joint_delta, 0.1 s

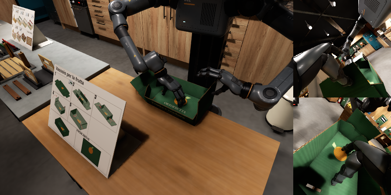R joints 73 48 -98 95 -69 26 136, 443 34 17, 1 2 -100, 8 100 2, 96, tips 17 -12 122, 29 105 124, 6 107 124, -18 106 121. L joints 5 71 -35 97 -13 71 62, 422 190 153, 2 -82 -58, -1 58 -82, 96, tips 18 9 122, 29 -102 125, 6 -106 124, -18 -107 121. Torso joints 624. Base. Camera 1073 359 642, -59 -47 -66, -57 82 -7

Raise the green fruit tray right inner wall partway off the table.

R509485486485494514515500t500500500i500500500m500495503r500499500 L504498498496500501502500t499499500i500497498m500500500r500500500 B500500500
